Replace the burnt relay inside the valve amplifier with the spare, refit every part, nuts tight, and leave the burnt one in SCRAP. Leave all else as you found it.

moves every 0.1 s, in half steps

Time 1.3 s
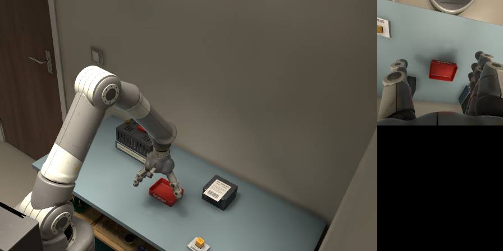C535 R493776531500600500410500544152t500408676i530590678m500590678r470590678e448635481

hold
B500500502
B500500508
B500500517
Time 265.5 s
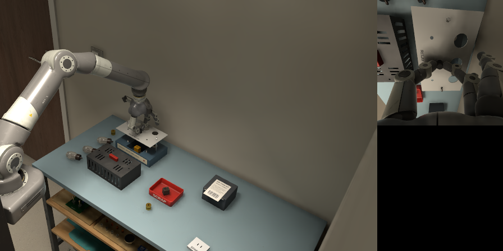C535 R464777629504600504559495581012t500481675i530595677m500516677r470594676e395665568

hold
hold
hold
hold
R500516500
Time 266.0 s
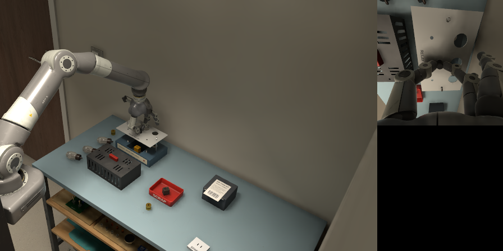C535 R464777629504600504559495581012t500481675i530595677m500516677r470594676e395665568

R500536500
R500550500
R500556500
R498556500
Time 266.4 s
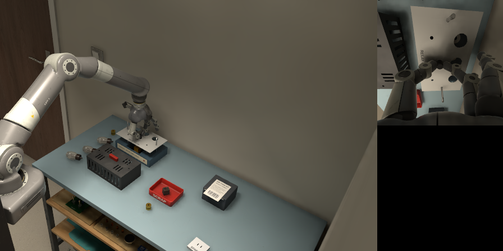C535 R464788629504600504559495581012t500481675i530595677m500516677r470594676e397670570

R498552500
R500536500
R500522498
R500508500
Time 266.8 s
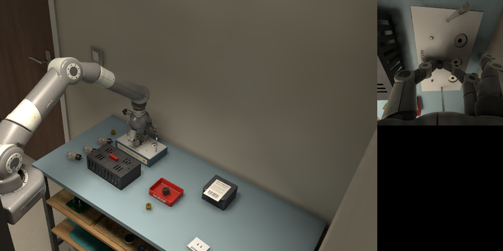C535 R464796629504600504559495581012t500481675i530595677m500516677r470594676e398675572

hold
hold
hold
hold
R498500500
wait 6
R500502500t500509497m500487495
Rt500499500m500499500
Rt500498500m500501500
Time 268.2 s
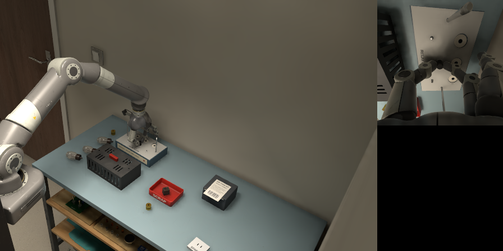C535 R464797629504600504559494581014t500480675i530595677m500517677r470594676e398675572

R500502500t500497500m500502500
Rt500497500m500503500
Rt500492500i500509496m500508500r500509496
Rt500490501i500517491m500508500r500519490
Rt500489501i500517490r500517490
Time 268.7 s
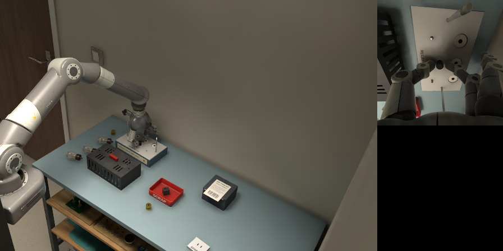C535 R464797629504600504559495581026t500475674i530603673m500524678r470603672e398675572

Rt500491502i500514490r500518488
Rt500492502i500512491r500514490
R500490500i500511491
R500472500i500508494r500505496
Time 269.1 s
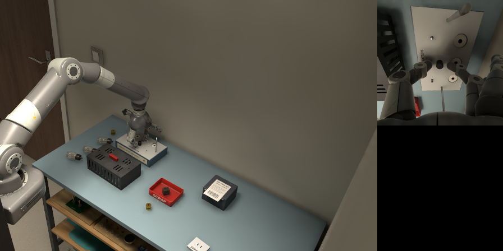C535 R464796629503600504559495581036t500467676i530620661m500527678r470622659e398675571

R501442494500498500500t500501500
R502412484500494500500t500505500i500502498
R509404459500484500500r500501499
R516418425498472502500
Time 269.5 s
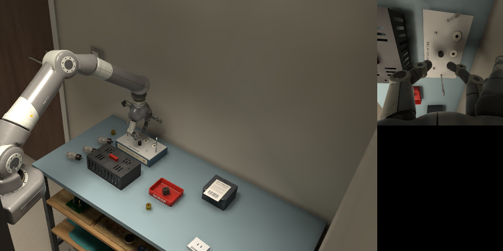C535 R465779625504600505554494584035t500469676i530624657m500527678r470624657e396663565

R523444398498464502500
R527472385498458502500e516440438
R526494378498456502500e524454441
R526510378500456502500e530464439
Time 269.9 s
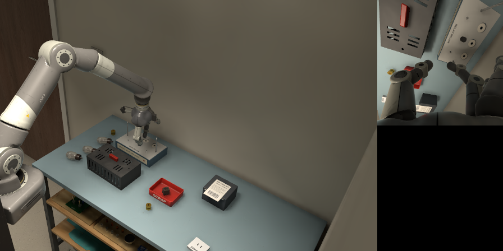C535 R470772601502600505525495597033t500470676i530624657m500527678r470625657e400649551

R526520378500456502500e536472440
R526526378498456502500
R526532380498456502500
R523536384500458500500
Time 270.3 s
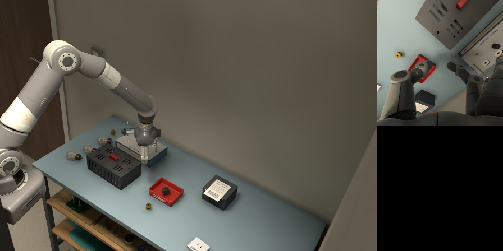C535 R475777575499600505491495599033t500470676i530624657m500527678r470625657e408644538

R525540384502458500500
R525544384502458500500
R525548388500460500500
R522552396500462500500
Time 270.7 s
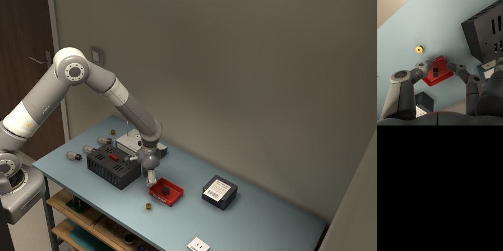C535 R481787549497600506460494591033t500470676i530624657m500527678r470625657e419645525

R517546416500468500500
R512536443502480500500
R506524469500490500500
R502510488
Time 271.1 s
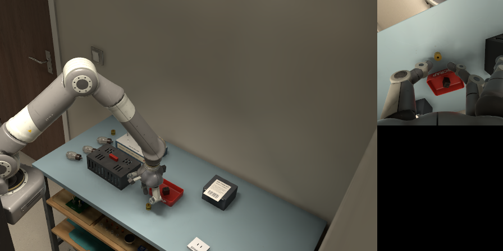C535 R484795536496600506445493583033t500470676i530624657m500527678r470625657e427649517

hold
R500498500500500500500
hold
R500500500
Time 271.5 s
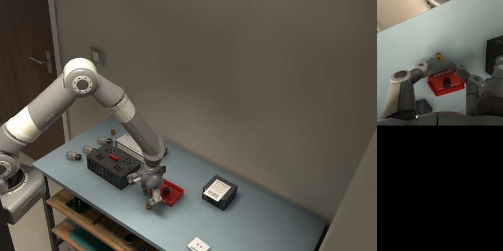C535 R484796535496600506444493583033t500470676i530624657m500527678r470625657e427649517

hold
hold
hold
hold
R500514500
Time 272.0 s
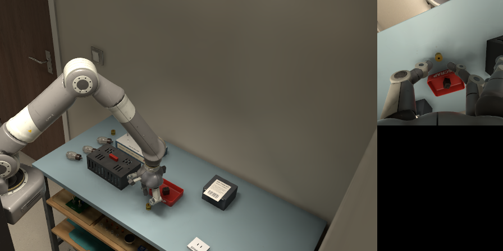C535 R484796535496600506444493583033t500470676i530624657m500527678r470625657e427649517

R500530502
R500542502
R500544500500500498500
R498534500
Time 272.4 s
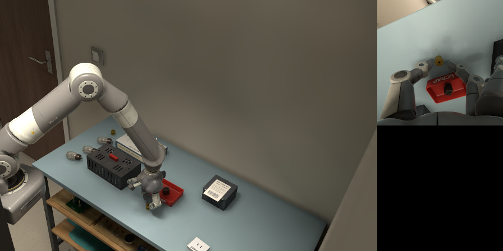C535 R484804536496600506444493583033t500470676i530624657m500527678r470625657e432654518

R498522500
R500510500e503508506
R500504500
hold
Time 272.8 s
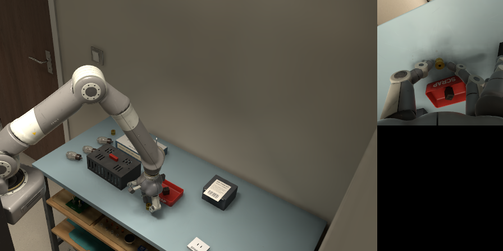C535 R484807536496600506444493583033t500470676i530624657m500527678r470625657e433656519

hold
Rt500505500m500497501
Rt500506500m500491501
Rt500506499m500496500
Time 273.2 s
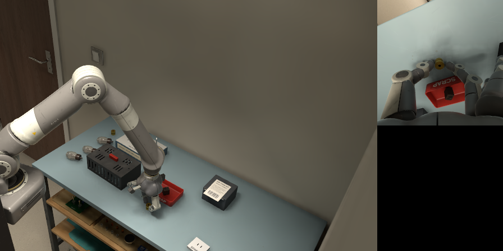C535 R484807536497600506444493583024t500475676i530624657m500522679r470625657e433656519

Rt500506500m500494500
Rt500503499i500500501m500496499r500499501
Rt500505498i500496504m500492497r500495504
Rt500507497i500493506m500488495r500493506
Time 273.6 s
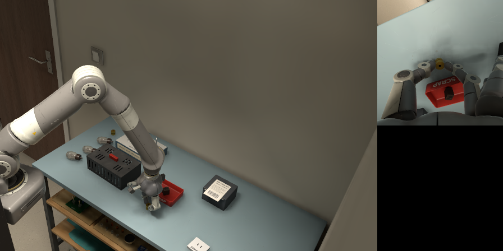C535 R484807536497600506444493583018t500478676i530623659m500519678r470622659e433656519

Ri500493506r500492506
R500498500t500507498i500492506r500492506
R500492500i500492506r500492506
R500484500i500492506r500492505
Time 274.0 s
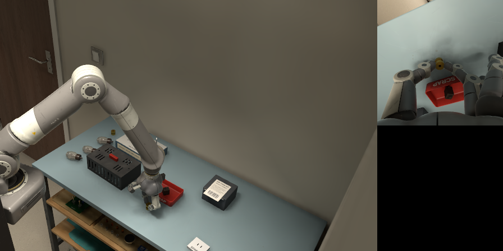C535 R484806536497600506444493583017t500478676i530613666m500519677r470612667e432655519

R499470504500498500500i500492505r500492505
R498454516500496500500i500492505r500492505
R494436544500490500500i500493504r500492505
R490426573500484500500i500493504r500492505
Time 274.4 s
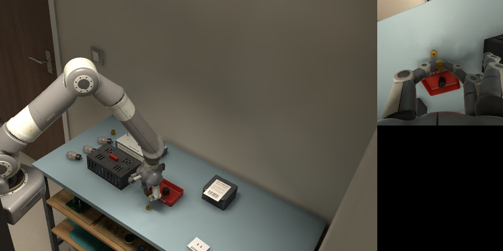C535 R483794542497600506440493579017t500478676i530604672m500519677r470602673e427650520

R489434597500478500500r500493503
R487448611498474502500
R486460619498472502500i500497501m500490497r500497501
R484468623500470500500
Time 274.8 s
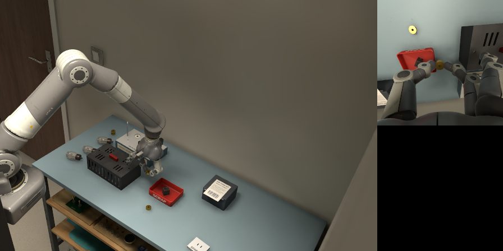C535 R480784567495600504425494566017t500478676i530598675m500519677r470596675e420647528

R484476625500470500500i500497501r500498501e487520553
R486482625500470500500i500497501e492528558
R485492627500470500500e499536556
R484500625502470500500e503544555
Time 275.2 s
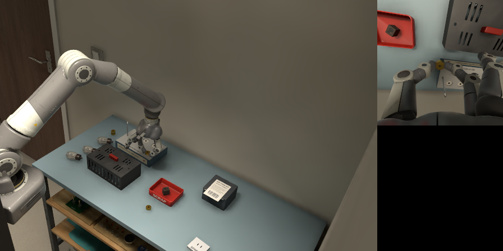C535 R476780595494600502412494547017t500478676i530595676m500519678r470595676e418653540

R484510619502472500500
R486518609502474500500
R492526578502482500500
R497530542502490500500
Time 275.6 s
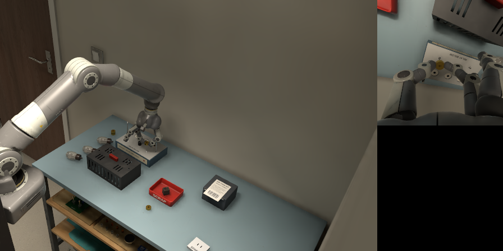C535 R474785615493600501405493531017t500478676i530595676m500519678r470595676e420665551

R498518516
hold
R500498500
hold
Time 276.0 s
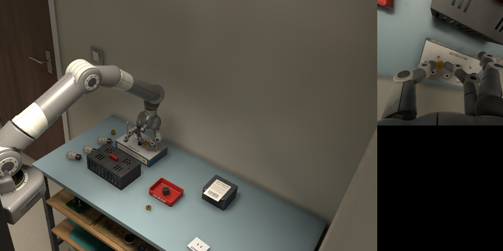C535 R473786616493600502405493530017t500478676i530595676m500519678r470595676e420667552

hold
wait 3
R502500498
hold
hold
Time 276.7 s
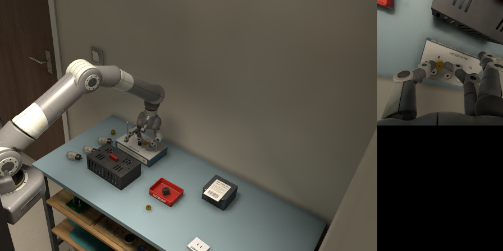C535 R474786616493600502405493531017t500478676i530595676m500519678r470595676e420667552

hold
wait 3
R498516500
R498534500498500498500
R500538500
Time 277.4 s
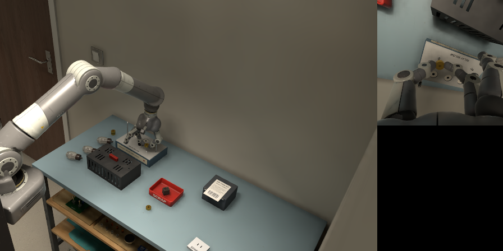C535 R474790616493600502405493531017t500478676i530595676m500519678r470595676e421669553

R500530502
R500520500
R500516500
R500508500
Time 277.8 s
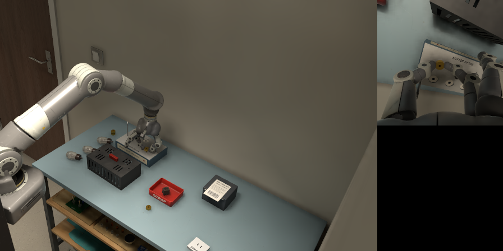C535 R474796616494600501405494531017t500478676i530595676m500519678r470595676e422672554

hold
hold
R500502500
R500506500500504500500
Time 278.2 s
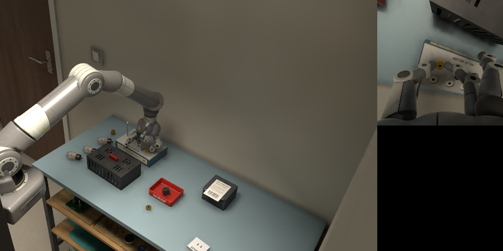C535 R474796616494600502405494531017t500478676i530595676m500519678r470595676e422672554

R500504500500532500500
R500502500500564500500
R498502500500590500500t500506498m500491497
R498502498500604500500
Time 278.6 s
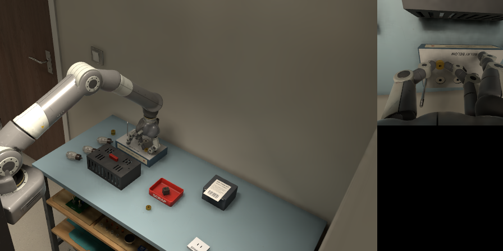C535 R474796616495600504427494568017t500478675i530595676m500519678r470595676e419671556

R498502500502608500500e462492525
R498502500500608500500t500505498
R498502500500610500500
R498502500500610500500
